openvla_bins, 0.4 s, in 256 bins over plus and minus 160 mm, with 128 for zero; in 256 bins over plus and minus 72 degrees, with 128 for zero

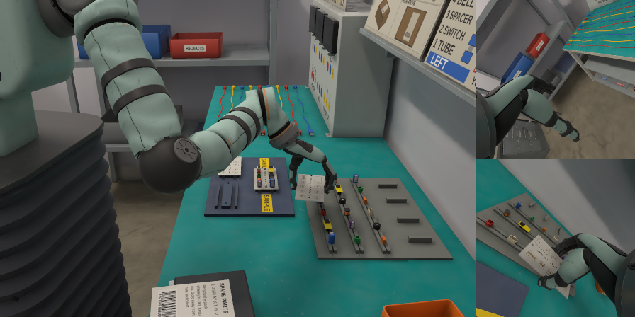R 154 58 908, 5 92 40, 98 3 -20, 55, tips 13 6 105, 18 73 106, 3 74 106. L -414 -317 1310, 1 91 42, -23 41 -88, 81, tips 13 10 103, 18 -89 104, 3 -89 105. Base. Camera 511, -2 -91 -42

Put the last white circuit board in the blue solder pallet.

56 117 153 128 120 125 126 128 128 128 128 128 128 128 128 128 128 128 128 128 128 128 255 128 128 128 128 128 128 128 128 128 128 128 128
